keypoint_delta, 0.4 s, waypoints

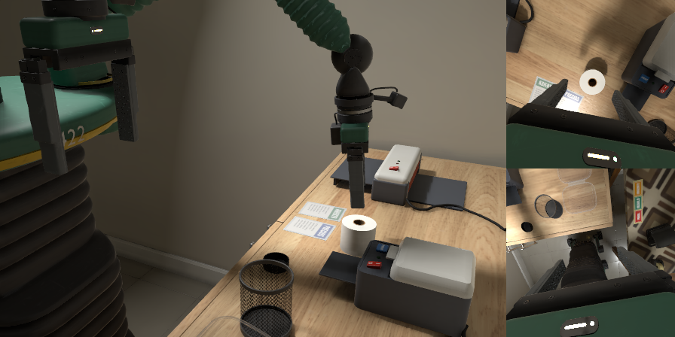R -186 168 496, 0 100 0, -41 0 -91, 110. L 206 365 797, 12 99 -3, -24 0 -97, 94. Camera 1292, 0 37 93, 100 0 0

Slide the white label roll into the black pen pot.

R500500500 L502534494503500499502500499
